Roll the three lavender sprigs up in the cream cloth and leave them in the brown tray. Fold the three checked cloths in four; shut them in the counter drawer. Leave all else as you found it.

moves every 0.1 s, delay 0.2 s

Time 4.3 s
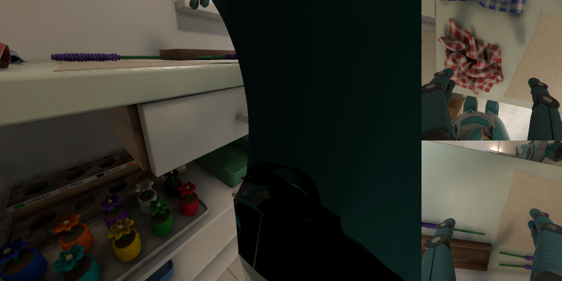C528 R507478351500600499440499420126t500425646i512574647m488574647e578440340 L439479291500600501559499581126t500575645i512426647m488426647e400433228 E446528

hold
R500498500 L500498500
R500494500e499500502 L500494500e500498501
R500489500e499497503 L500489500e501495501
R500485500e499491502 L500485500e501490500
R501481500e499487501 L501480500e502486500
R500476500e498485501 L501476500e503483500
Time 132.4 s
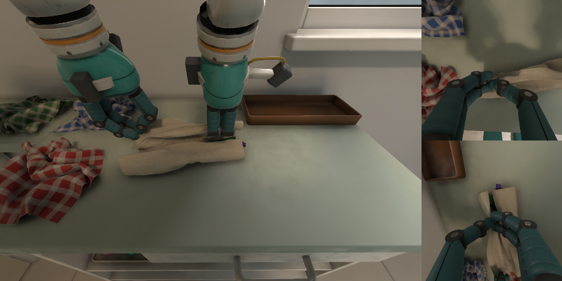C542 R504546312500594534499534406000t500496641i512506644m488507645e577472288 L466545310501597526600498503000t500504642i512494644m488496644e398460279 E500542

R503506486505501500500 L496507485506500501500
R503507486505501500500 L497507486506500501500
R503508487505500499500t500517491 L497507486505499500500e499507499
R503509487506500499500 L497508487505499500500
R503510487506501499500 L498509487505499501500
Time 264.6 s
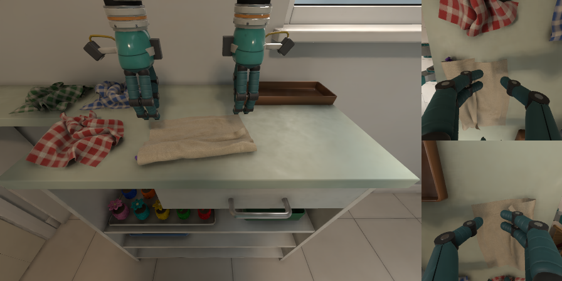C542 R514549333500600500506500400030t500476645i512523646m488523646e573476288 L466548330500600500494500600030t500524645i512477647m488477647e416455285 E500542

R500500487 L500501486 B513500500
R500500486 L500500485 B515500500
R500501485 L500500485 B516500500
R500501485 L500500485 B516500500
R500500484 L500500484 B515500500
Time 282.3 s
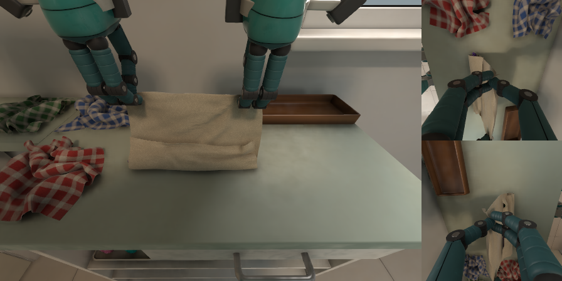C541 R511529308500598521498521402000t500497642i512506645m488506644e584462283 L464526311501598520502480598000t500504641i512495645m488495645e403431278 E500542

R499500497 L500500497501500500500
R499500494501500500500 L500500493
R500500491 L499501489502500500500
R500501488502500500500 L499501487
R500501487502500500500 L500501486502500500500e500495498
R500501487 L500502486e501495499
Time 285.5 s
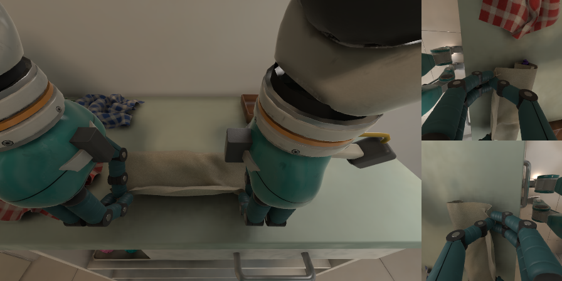C541 R510551279500598519498519402000t500497642i512506645m488506644e581477283 L463549281500598519502481598000t500504641i512495645m488495645e406446284 E500542

hold
hold
hold
hold
hold
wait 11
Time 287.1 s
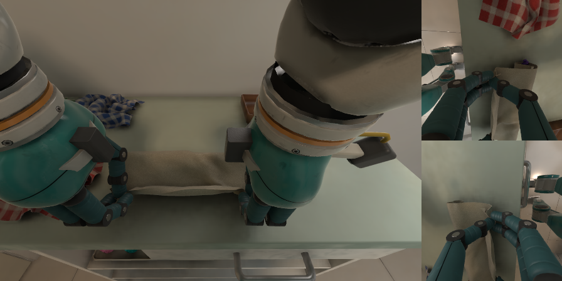C541 R510551279500598519498519402000t500497642i512506645m488506644e581477283 L463549281500598519502481598000t500504641i512495645m488495645e406446284 E500542

hold
hold
hold
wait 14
R500503501498500500500 L500503501498500500500
R500507502495500500500 L500507502495500500500
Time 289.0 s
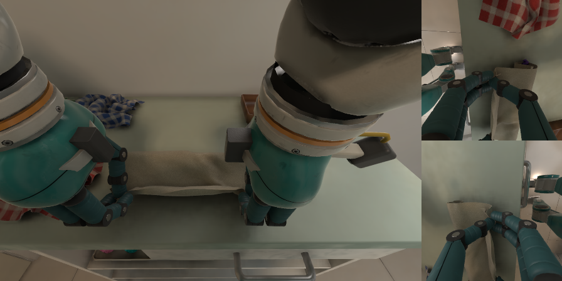C541 R510551279500598519498519402000t500497642i512506645m488506644e581477283 L463549281500598519502481598000t500504641i512495645m488495645e406446284 E500542

R500510503493500500500 L500510502493500500500
R500511503493500500500 L500511503493500500500
R500509503494500500500 L500510503494500500500
R500506502494500501500 L500507502494500500500e504500501
R500503502495500501500t500511494i500489495m500490495 L500503502495500500500t500489495i500510495m500511495
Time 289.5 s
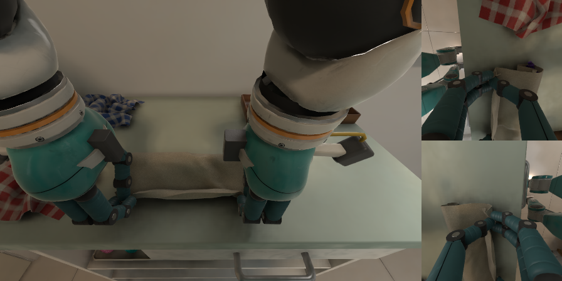C541 R510555280500599510498510401000t500497642i512506645m488506644e582478283 L463553282500599511502489599000t500504641i512495645m488495645e407447284 E500542

R501501503497500500500t500498501i500500499m500501500 L501500503497500500500t500502501i500499500m500499500
R500500502t500489504i500507502m500508502 L500500502498500500500t500511504i500492502m500492502
R500499502499500500500t500487504i500509502m500509502 L500500502t500512504i500491502m500491502
R500499502498500500500t500484503i500512502m500513502 L500500502499500500500t500517504i500487502m500487502
R500500502498500500500t500493501i500506501m500506501 L500500502498500500500t500507502i500494501m500494501
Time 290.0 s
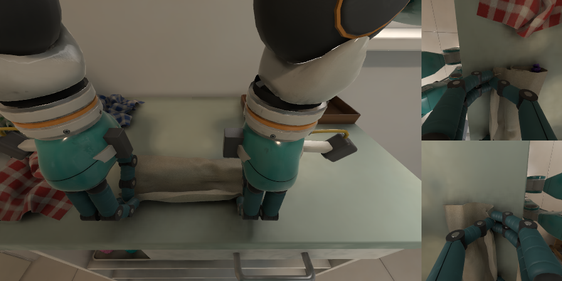C541 R510557281500600503498503400000t500494643i512508645m488507645e583479282 L464555283500600503502497600000t500506642i512493645m488493645e408447285 E500542

R500500502498500500500t500493500i500507500m500507500 L500499502497500500500t500507500i500492500m500492500
R500500501496500500500 L500499501496500500500
R500500500493500500500 L500500500493500500500
R500501499491500500500 L500501499491500500500
R500501497494500500500 L500501498494500500500
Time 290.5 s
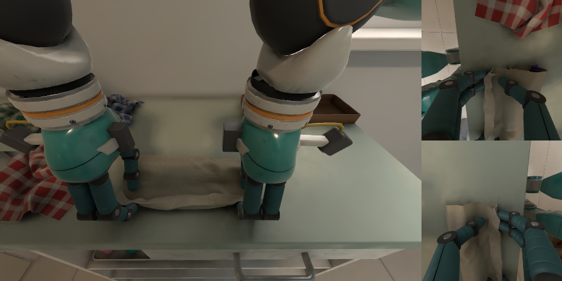C541 R510556282500600498498498400023t500479646i512519647m488519646e583479282 L464555284500600498502502600023t500521646i512481647m488481647e408447284 E500542

R500500495 L500500495
R500500492 L500500491
R500501490 L500500489500500500500
R500501488 L500500488
R500500487 L499500488e502497500
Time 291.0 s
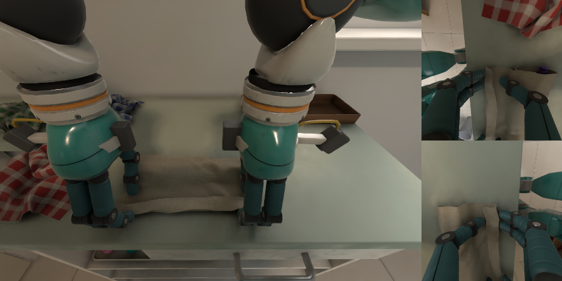C541 R510556279500599490498490401026t500478645i512521647m488521646e583479282 L464555281500599490502510599026t500522645i512479647m488479647e407448284 E500542

R500500487 L499500488
R500500488 L500500488
R500500489499500500500 L500501489
R500500492 L500500492
R500500495 L500500495
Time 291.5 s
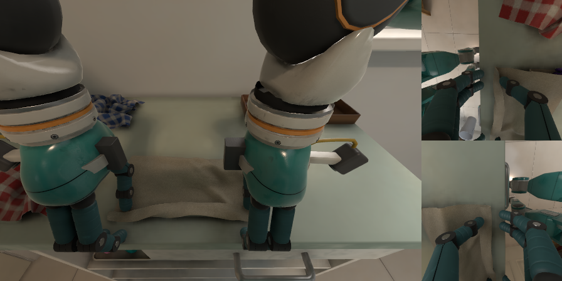C541 R510557273500599490498490401026t500478645i512521647m488521646e583481281 L463555275500599490502510599026t500522645i512479647m488479647e408448284 E500542

hold
hold
hold
hold
R494496503t500502500i500498500m500499500 L504495502t500498499i500502499m500502499
R489492505t500506498i500496499m500496499 L508491504t500494499i500504499m500505499
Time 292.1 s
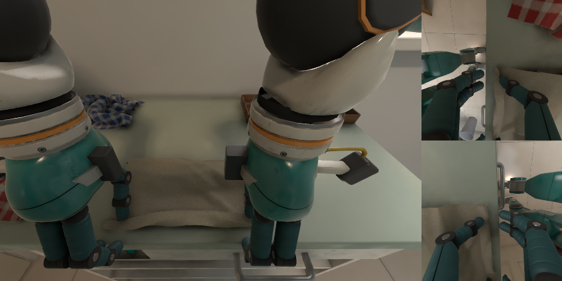C541 R510557270500599489498489401026t500478645i512521647m488521646e583481281 L463556272500599490502510599026t500522645i512479647m488479647e408448285 E500542

R489490506t500503500i500498500m500498500 L509491506t500498500i500502500m500502500
R491492508t500507498i500495499m500495499 L508493507t500493498i500505499m500505499
R495495512t500501500i500499500m500499500 L504496510t500499500i500501500m500501500
R498499514t500506498i500495499m500495499 L501499514t500494498i500505499m500505499
R500501517501500500500t500499500i500499500m500500501 L500501516t500501501i500500501m500500501
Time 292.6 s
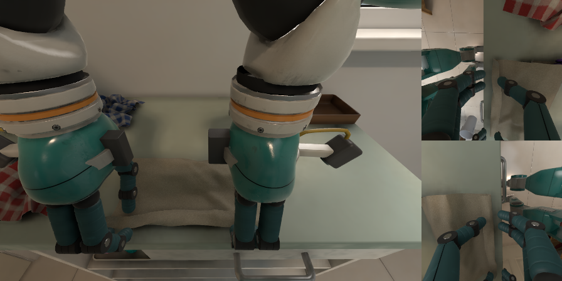C541 R506553273500599489498489401019t500482645i512518646m488518646e579479283 L467552275500599490502510599019t500518645i512482646m488482646e410446285 E500542

R500502517t500504499i500496499m500497499 L500502517501500500500t500496499i500504499m500504499
R501502515t500498501i500501500m500501500 L500502515t500501501i500500501m500500501
R500503510t500504499i500496499m500496499 L501503511t500494498i500505498m500505498
R500506506499500500500t500498501i500500501m500500501 L501506506499500500500t500500501i500500501m500501500
R500509502498500500500t500504499i500496499m500496499 L500509502497500500500t500503502i500499501m500499501e504505503
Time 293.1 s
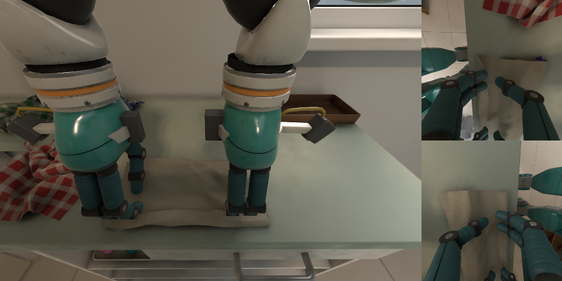C541 R505553281500599490498490401011t500486644i512514645m488515645e579479284 L467552283500600490502510600012t500514644i512485646m488485646e410447285 E500542

R501510501497500500500t500496502i500503501m500502501 L500509500497500500500e503506503
R500508500497500500500t500495502i500505501m500504501 L500508500498500500500t500506501i500496501m500495501e501507502
R500504500 Le500504500
R500502498500500500500t500492502i500506501m500505501 Lt500506501i500496500m500496500
R500503497501500500500t500490502m500504500 L500502498501500500500t500508501i500496500m500496500
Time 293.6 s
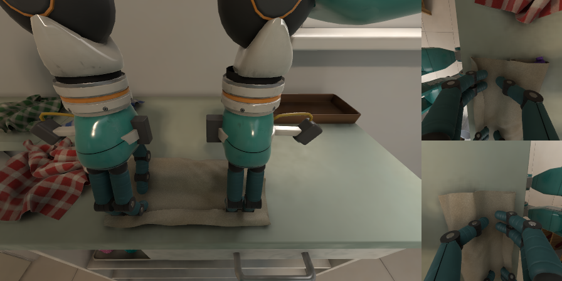C541 R505557283500599486498486401011t500486644i512514646m488515646e578481283 L467556284500599487502513599013t500515645i512485647m488485647e411449286 E500542

R500503497502500500500t500489502i500503500 L500502497502500500500t500509501i500496500
R500503497502500500500t500486502i500504500m500504500 L499502496502500500500t500511501i500496500m500496500
R500503497502500500500t500486502m500504500 L499502496502500500500t500511502i500496500m500496500
R500503496502500500500t500484502i500505500m500505500 L500502497502500500500t500513502i500495500m500495500
R500503496503500500500t500485502i500504500m500504500 L500502497502500500500t500513502i500495500m500495500
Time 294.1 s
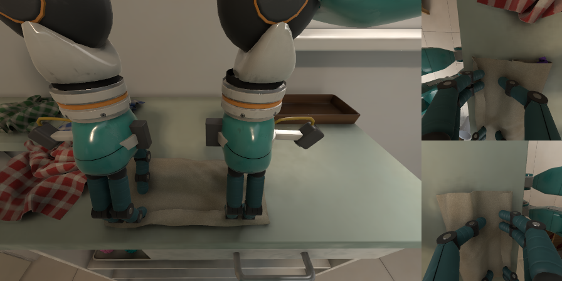C541 R505557282500599489498489401023t500481644i512521647m488520647e578481283 L467556283500599489502511599024t500521644i512479647m488479647e411449286 E500542

R501503497t500485501i500505500m500505500 L499502497502500500500t500514502i500495500m500495500
R501503498501500500500t500486501i500505500m500505500 L499502497502500500500t500514501i500495500m500495500
R501503497501500500500t500487501i500505500m500505500 L499502497t500513501i500495500m500494500
R501503496t500488501i500506500m500506500 L499503497501500500500t500512500i500494500m500493500
R501503497500500499500i500505500m500505500 L499502497t500510500m500495500
